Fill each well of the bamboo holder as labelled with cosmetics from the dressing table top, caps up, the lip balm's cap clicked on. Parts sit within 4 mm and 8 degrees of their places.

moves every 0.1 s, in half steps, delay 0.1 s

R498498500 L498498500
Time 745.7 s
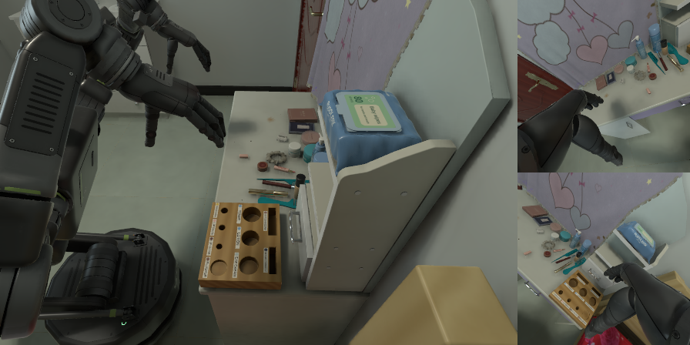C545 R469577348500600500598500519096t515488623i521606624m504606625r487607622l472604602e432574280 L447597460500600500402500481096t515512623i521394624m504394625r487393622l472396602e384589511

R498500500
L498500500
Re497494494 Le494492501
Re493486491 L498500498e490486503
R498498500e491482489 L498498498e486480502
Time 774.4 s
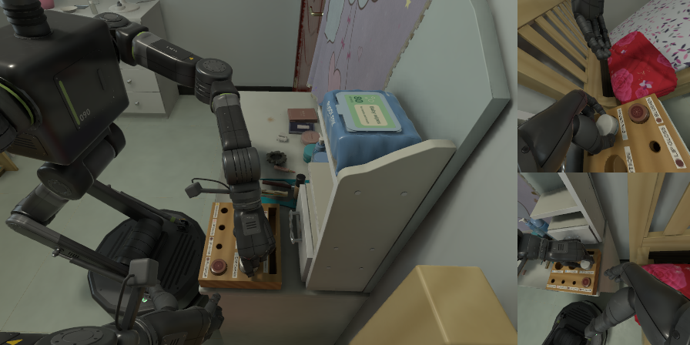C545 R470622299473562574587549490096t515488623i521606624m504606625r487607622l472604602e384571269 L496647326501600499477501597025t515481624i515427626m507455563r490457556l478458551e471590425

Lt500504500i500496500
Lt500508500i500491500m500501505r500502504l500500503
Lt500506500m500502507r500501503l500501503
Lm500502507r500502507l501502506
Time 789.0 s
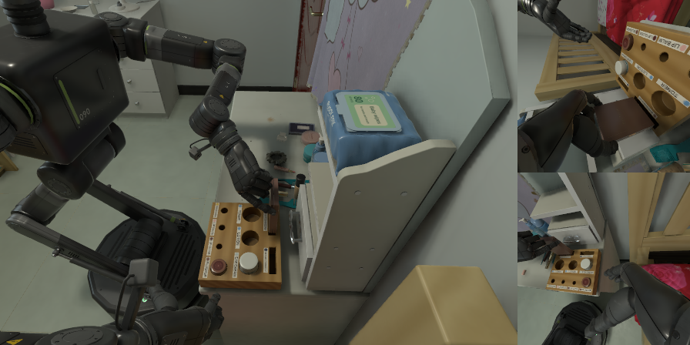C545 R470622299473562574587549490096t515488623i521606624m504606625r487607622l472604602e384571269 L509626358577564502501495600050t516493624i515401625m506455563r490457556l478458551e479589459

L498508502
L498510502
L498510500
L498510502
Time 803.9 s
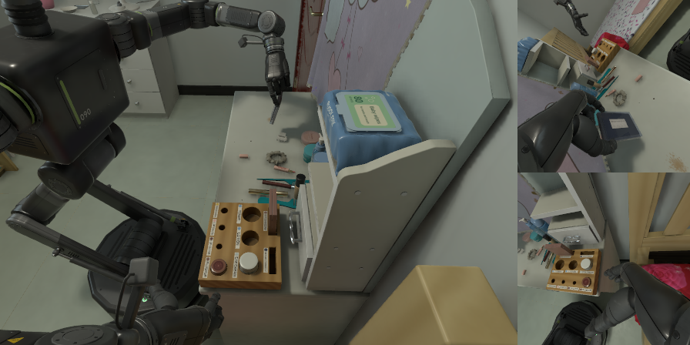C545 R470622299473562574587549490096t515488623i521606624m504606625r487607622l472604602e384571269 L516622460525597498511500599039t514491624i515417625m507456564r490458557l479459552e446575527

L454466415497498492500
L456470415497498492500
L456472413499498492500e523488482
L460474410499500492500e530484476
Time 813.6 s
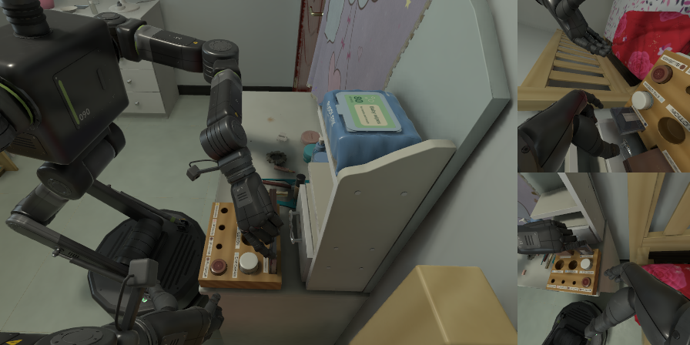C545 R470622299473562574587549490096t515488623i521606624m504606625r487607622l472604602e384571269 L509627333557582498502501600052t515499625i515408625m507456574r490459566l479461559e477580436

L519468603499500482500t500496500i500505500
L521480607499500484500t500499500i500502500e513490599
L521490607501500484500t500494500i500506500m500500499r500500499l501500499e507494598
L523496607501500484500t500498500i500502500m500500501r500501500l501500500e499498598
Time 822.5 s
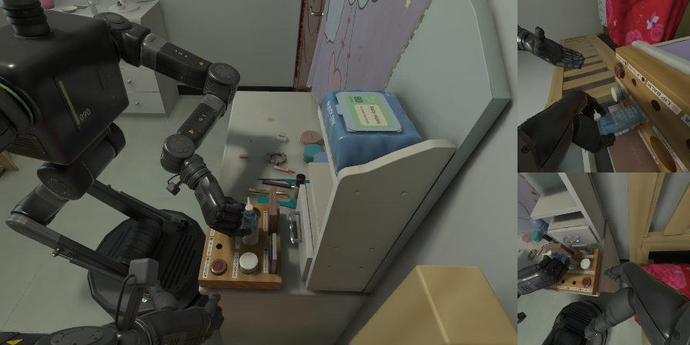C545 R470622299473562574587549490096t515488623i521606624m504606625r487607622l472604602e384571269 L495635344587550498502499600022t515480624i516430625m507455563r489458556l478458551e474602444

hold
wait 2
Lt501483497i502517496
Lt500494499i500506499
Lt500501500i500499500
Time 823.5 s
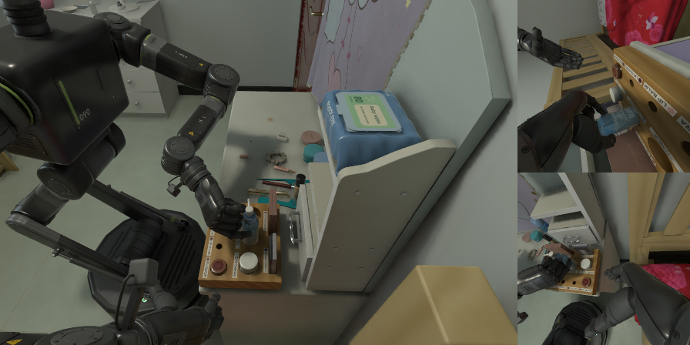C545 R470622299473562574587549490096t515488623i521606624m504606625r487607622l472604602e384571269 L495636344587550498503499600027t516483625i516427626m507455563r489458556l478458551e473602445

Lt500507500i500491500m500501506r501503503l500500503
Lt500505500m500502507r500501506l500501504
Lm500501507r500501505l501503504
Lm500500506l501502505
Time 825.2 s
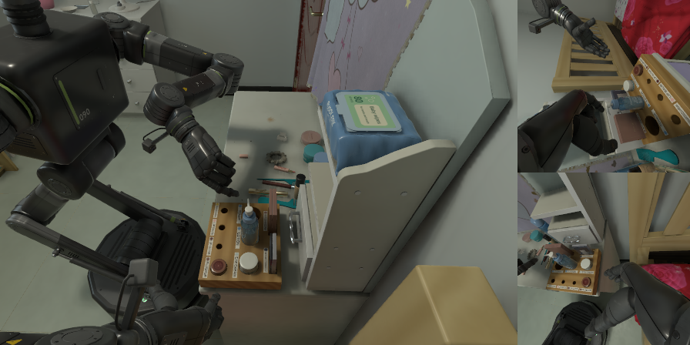C545 R470622299473562574587549490096t515488623i521606624m504606625r487607622l472604602e384571269 L487616362568573507482508598040t515491625i515415626m507456574r490460566l478461560e477597453

L545460599487470539500t500501500e501488580
L568470594487470539500
L584480581485472539500
L599488566486474537500
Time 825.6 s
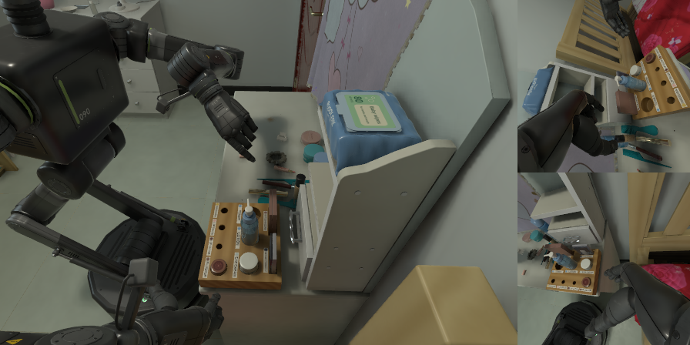C545 R470621299473562574587549490096t515488623i521606624m504606625r487607622l472604602e384571269 L496609381545589510460510591042t515492625i515414626m507456574r490460566l478461560e477596469

L606496553486474535500
L613502539488476533500
L614506526488478529500
L615508512488480525500
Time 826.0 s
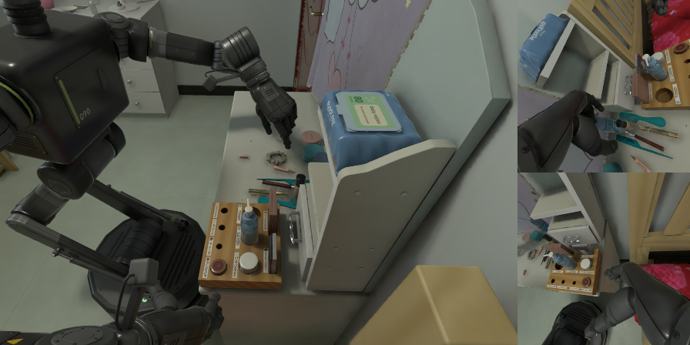C545 R470622299473562574587549490096t515488623i521606624m504606625r487607622l472604602e384571269 L517609390520598507443506582042t515492625i515414626m507456574r490460566l478461560e476595477

L615512504489482523500
L606518497491484519500
L592526492495488514500
L560532492497492508500
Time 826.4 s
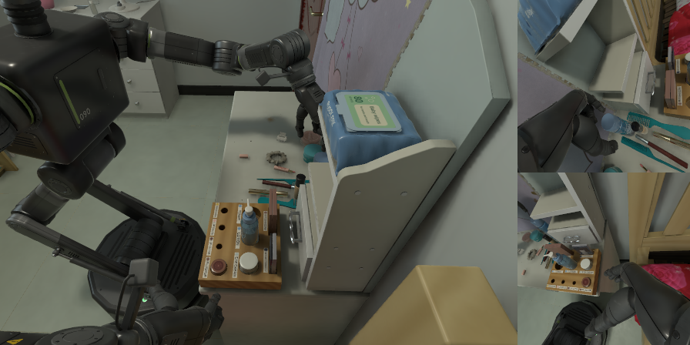C545 R470622299473562574587549490096t515488623i521606624m504606625r487607622l472604602e384571269 L538613390503600502433501574042t515492625i515414626m507456574r490460566l478461560e478593469

L532530496
L510520499
L502506500500500498500
hold
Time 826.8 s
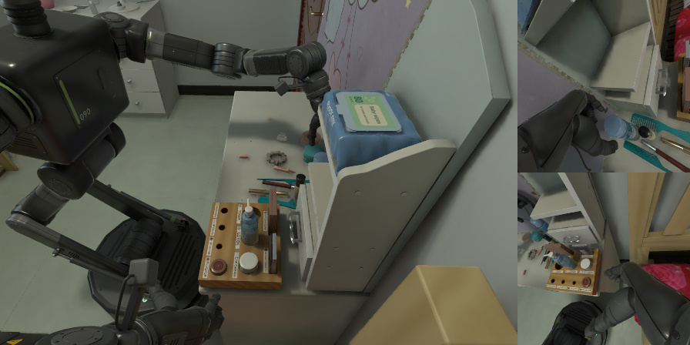C545 R470622299473562574587549490096t515488623i521606624m504606625r487607622l472604602e384571269 L545618389500600501431500573042t515492625i515414626m507456574r490460566l478461560e478592462

L498498502
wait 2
L498512502
L498526500498500500500
L498532500
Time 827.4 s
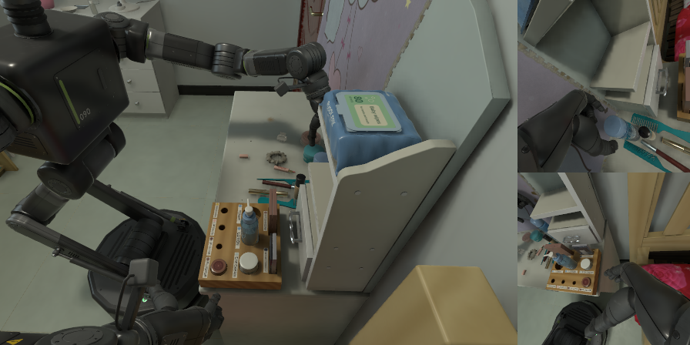C545 R470622299473562574587549490096t515488623i521606624m504606625r487607622l472604602e384571269 L545619389500600501431500573042t515492625i515414626m507456574r490460566l478461560e478593462

L498528502t500499500i500502500
L498524502t500497500i500504500
L498520502
L498512502t500497500i500504500
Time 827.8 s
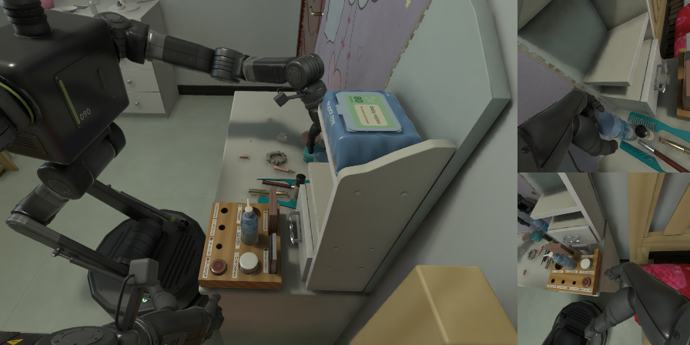C545 R470622299473562574587549490096t515488623i521606624m504606625r487607622l472604602e384571269 L545625389500600500431500573040t515491625i515416626m507456574r490460566l478461560e477596463

L498504502t500497500i500504500
Lt500497500i500505500
Lt500497500i500505500
Lt500497500i500506500
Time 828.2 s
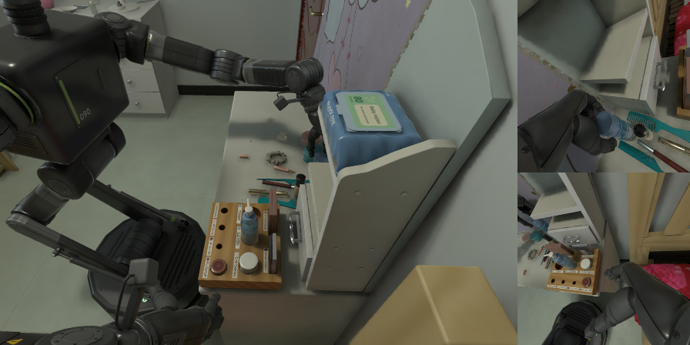C545 R470622299473562574587549490096t515488623i521606624m504606625r487607622l472604602e384571269 L545627389500600500431500573034t515488625i515421626m507456574r490460566l478461560e477597463

Lt500496500i500506500
Lt500496500i500506500
Lt501500500i500501500
Lt501492499i501509498r500500499l501500499
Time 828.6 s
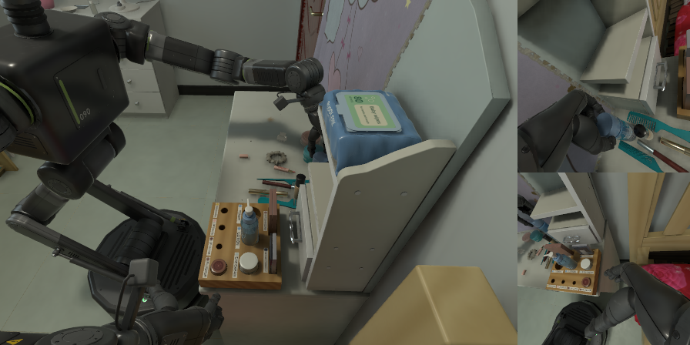C545 R470622299473562574587549490096t515488623i521606624m504606625r487607622l472604602e384571269 L545627389500600500431500573028t515485625i515427626m507456574r490460566l478461560e477597463

L498490506t501484497i502517496m500500497r500500497l501500497
L499476510t501477495i503523493e505484508
L492460525i503522494m500500497r500500497l501500497
L479450546t501477495i503523493m500500497r500500497l501499497
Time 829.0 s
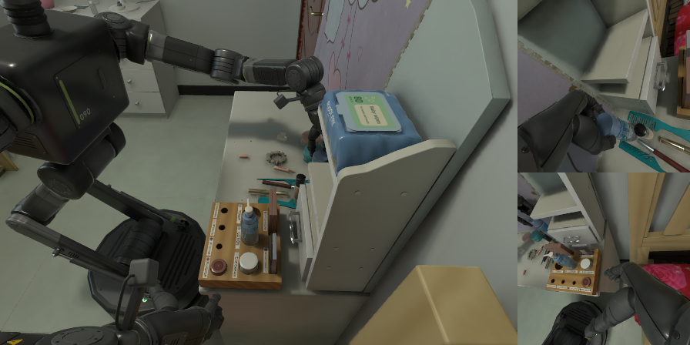C545 R470622299473562574587549490096t515488623i521606624m504606625r487607622l472604602e384571269 L545626390500600500431500573026t515483624i515428625m507456572r490460563l479461557e477596463

L460450557m500500497
L441452554i504523494m500500497r500500497l500500498
L424458537m500500497r500499497l500500498
L413464518
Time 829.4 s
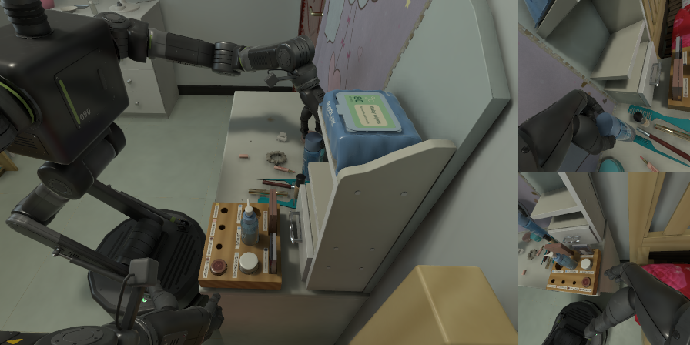C545 R470621299473562574587549490096t515488623i521606624m504606625r487607622l472604602e384571269 L538617399501600500431501573026t515483624i514429625m507456568r490460560l479460555e476595475

L407472494m500500497r500499498l500499498
L408478474
L413484458
L418490445m500499498r500499499l500499499
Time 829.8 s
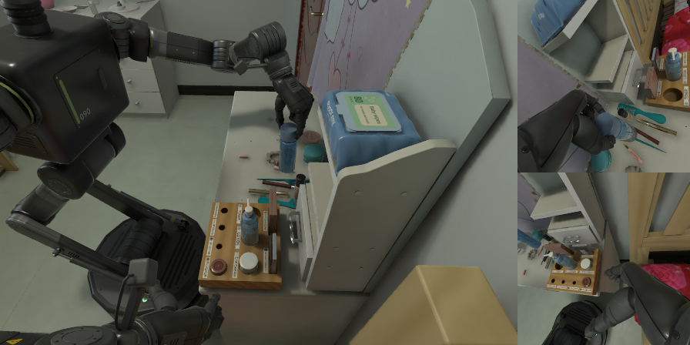C545 R470622299473562574587549490096t515488623i521606624m504606625r487607622l472604602e384571269 L520611399501600500431501573026t514483624i516429626m507456565r490459557l479459552e474597481

L426494437e511498459
L433496428
L445498424t503477495r499499499
L452500419
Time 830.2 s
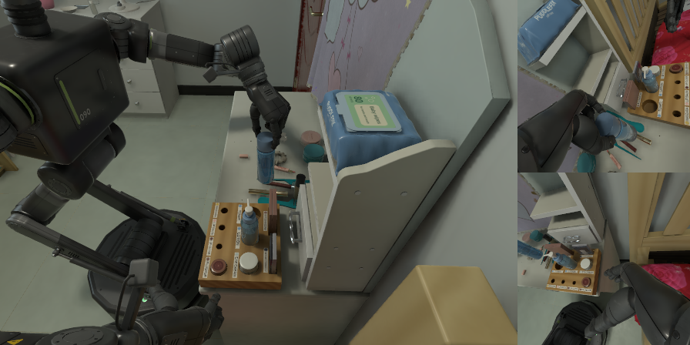C545 R470622299473562574587549490096t515488623i521606624m504606625r487607622l472604602e384571269 L506610386500600500431500573026t514483624i516429626m507455563r490458557l478458551e476597474

L462506416
L474508416
L485512429
L495514452
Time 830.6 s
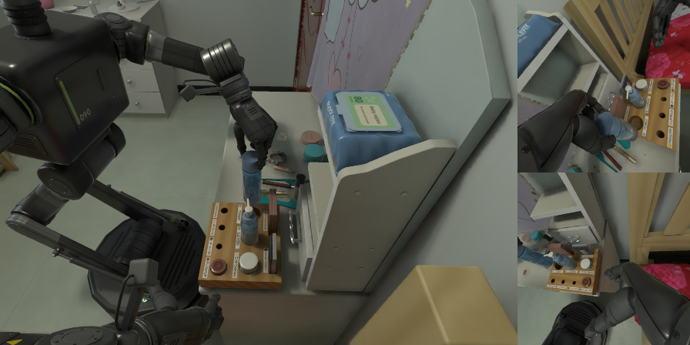C545 R470622299473562574587549490096t515488623i521606624m504606625r487607622l472604602e384571269 L498612367500600500431500573026t515483624i516429626m507455563r490458556l478458551e477597455

L498512476
L500506494
hold
hold
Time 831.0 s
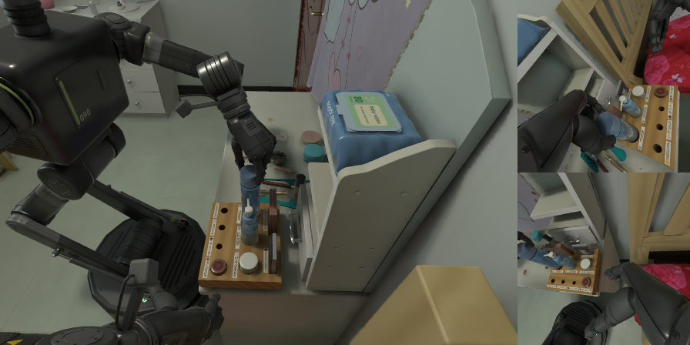C545 R470622299473562574587549490096t515488623i521606624m504606625r487607622l472604602e384571269 L498614362500600500431500573026t515483624i516429626m507455563r490458556l478458551e477597452

L498496502
hold
hold
hold
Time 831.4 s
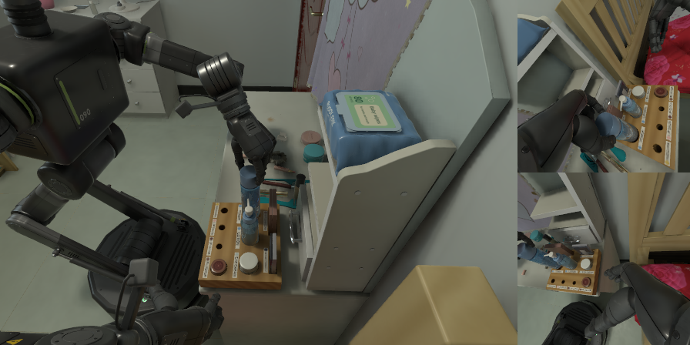C545 R470622299473562574587549490096t515488623i521606624m504606625r487607622l472604602e384571269 L498614362500600500431500573026t515483624i516429626m507455563r490458556l478458551e477598453

L500502502
L500506502502500500500
L500510502
L498508502502500498500
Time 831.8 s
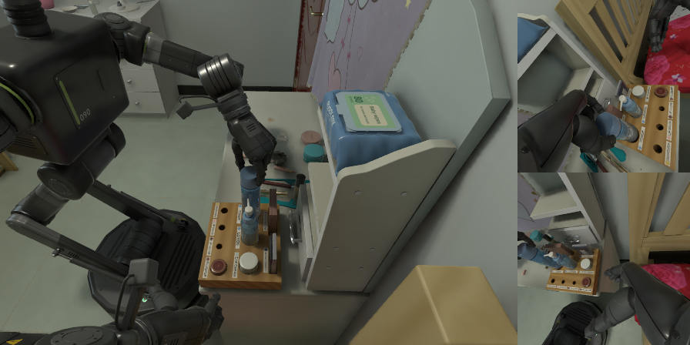C545 R470622299473562574587549490096t515488623i521606624m504606625r487607622l472604602e384571269 L498615362500600500431500573026t515483624i516429626m507455563r490458556l478458551e476598452

L498508502
L498508502
L500508502
L500510502
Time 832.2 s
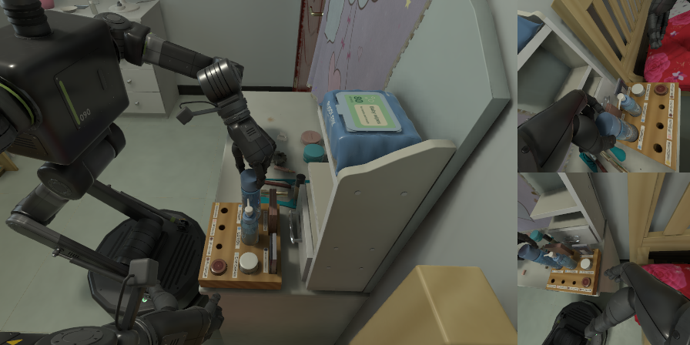C545 R470622299473562574587549490096t515488623i521606624m504606625r487607622l472604602e384571269 L498618362501600501431500573026t515483624i516429626m507455563r490458556l478458551e476599453

L498508502
L498508502
L498508502
L498510504
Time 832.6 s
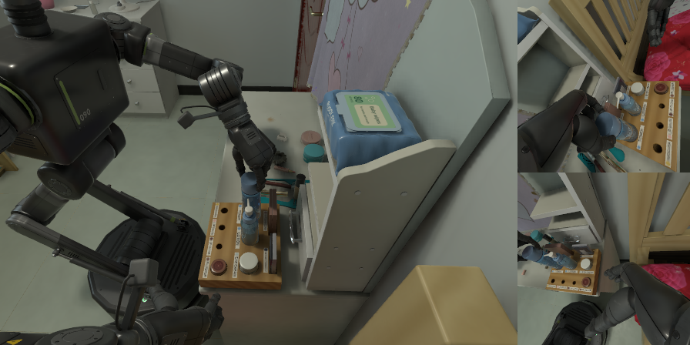C545 R470622299473562574587549490096t515488623i521606624m504606625r487607622l472604602e384571269 L498620362501600501431500573026t515483624i516429626m507455563r490458556l478458551e476600453

L498510504
L498510502
L498508502
L498508502
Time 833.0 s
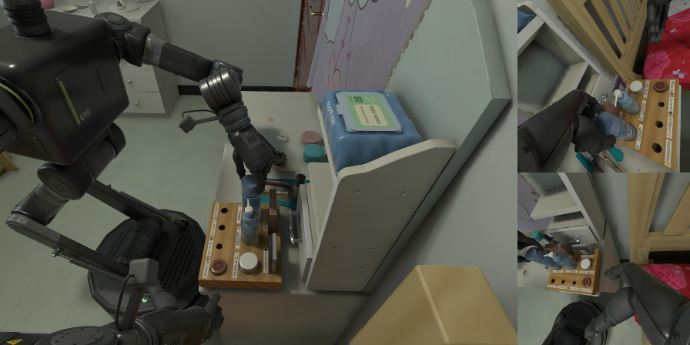C545 R470622299473562574587549490096t515488623i521606624m504606625r487607622l472604602e384571269 L498623362501600501431500573026t515483624i516429626m507455563r490458556l478458551e475602453

L498508502
L498508502
L498504502
hold
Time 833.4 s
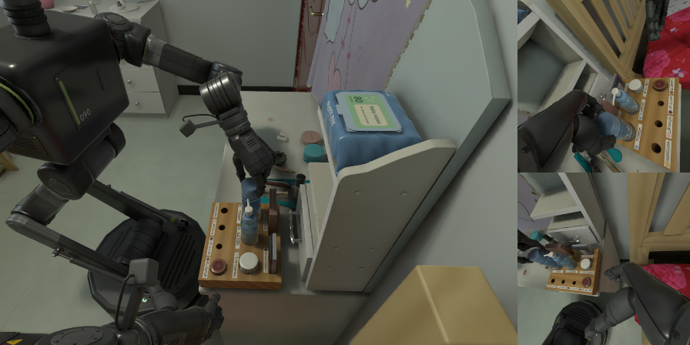C545 R470622299473562574587549490096t515488623i521606624m504606625r487607622l472604602e384571269 L498625362501600501431500573026t515483624i516429626m507455563r490458556l478458551e475603454

hold
hold
L498498502t502488498i501512497
Lt499500500i500501500
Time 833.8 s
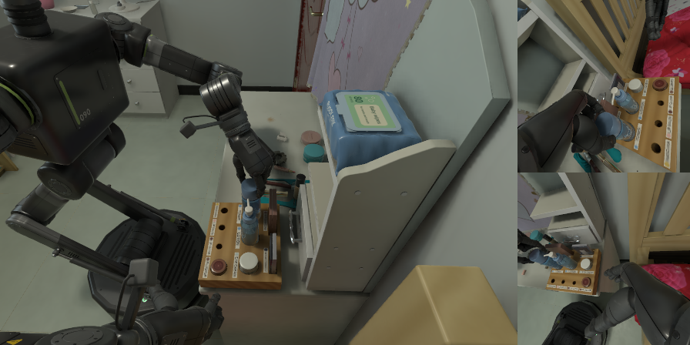C545 R470622299473562574587549490096t515488623i521606624m504606625r487607622l472604602e384571269 L498625362501600501431500573026t515483624i516429626m507455563r490458556l478458551e475603454

Lt500501500i500499500
Lt499501500i500498500
Lt500501500i500498500
Lt500502500i500498500
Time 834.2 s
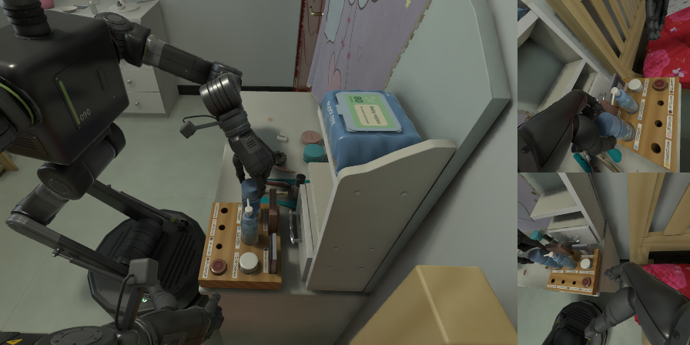C545 R470622299473562574587549490096t515488623i521606624m504606625r487607622l472604602e384571269 L498625362501600501431500573029t515485624i516426626m507455563r490458556l478458551e475603454

Lt500507500i500490500m500501504r500500503l500501501
Lm500502507r500501504l501502505
Lt500504500m500502507r500502507l500501504
Lm499500506l500501503
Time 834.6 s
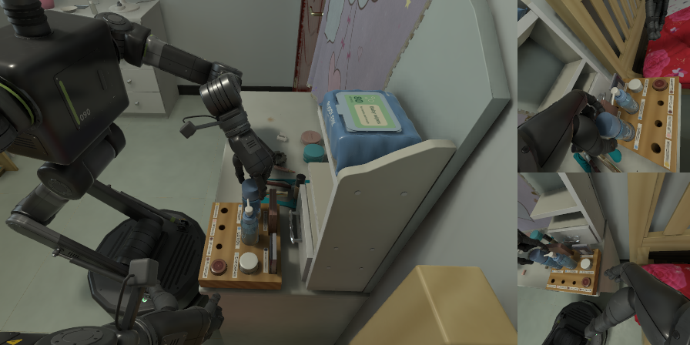C545 R470622299473562574587549490096t515488623i521606624m504606625r487607622l472604602e384571269 L498625362501600501431500573038t515490624i516418626m507457566r490458558l478460553e475603454

Lm499499505r500500504l500500502
L498496502t500499500r500500502
L500488504r500500502l501500502
L502474506500502500500r500500502
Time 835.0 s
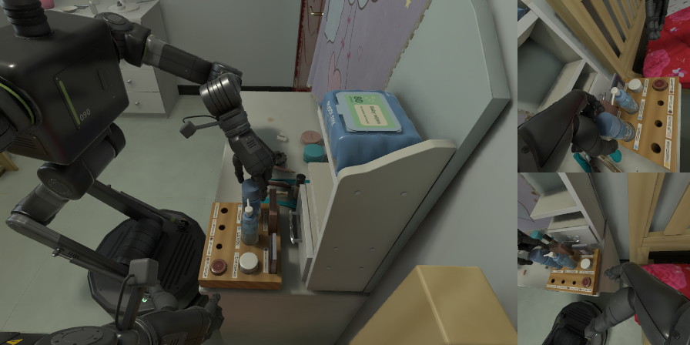C545 R470622299473562574587549490096t515488623i521606624m504606625r487607622l472604602e384571269 L498625362501600501431500573040t515491624i516416626m506457573r490459564l478460557e475603454

L513466515500510502500t500495500i500505500l501501502
L530464532498524502500t500490500i500510500
L548470553498534504500t500489500i500511500
L557480570498542504500t500490500l500500501
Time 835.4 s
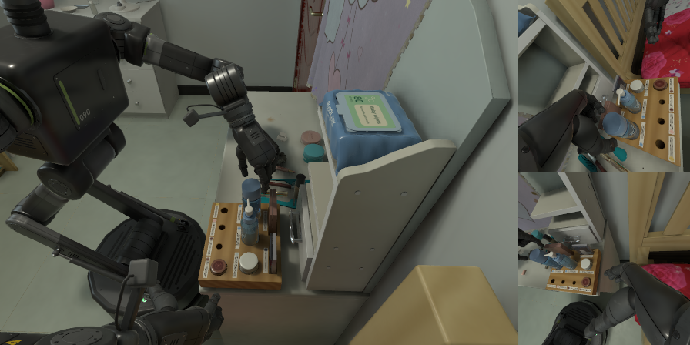C545 R470622299473562574587549490096t515488623i521606624m504606625r487607622l472604602e384571269 L501620364500600501437499578033t515486625i516420626m506456574r490460566l479461559e476600456

L556494582498546504500t500498500i500506500
L548510585498548504500t500498500i499504500
L540528586498548504500i500504499
L532544582498548504500t501490498i501510497m500500499r500500498l500500498
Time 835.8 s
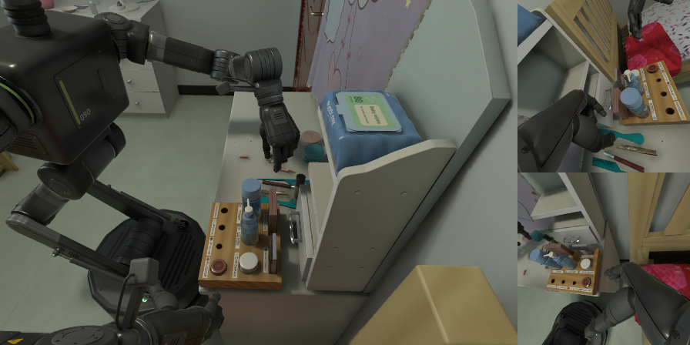C545 R470622299473562574587549490096t515488623i521606624m504606625r487607622l472604602e384571269 L511619379497600501463498593021t515479625i516429626m506456574r490459566l478461560e476599468

L525558580498546504500t500499500i500502500m500500501r500501500l501500500
L523566581500548504500t499500500i499498501
L523572579500548504500t499503501i499495501r500500501
L525574574498546504500
